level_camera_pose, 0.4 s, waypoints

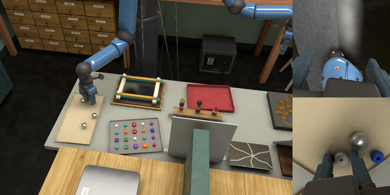R -304 1060 962, 0 100 0, -74 0 67, 34. L 807 908 1250, 0 100 0, -40 0 -92, 94. Base. Camera 1078, 0 73 68, 100 0 0
R424765490500600500426500567034 L702727563500600500460500408094 B500500500

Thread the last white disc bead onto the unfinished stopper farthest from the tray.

R424765490500600500426500567017
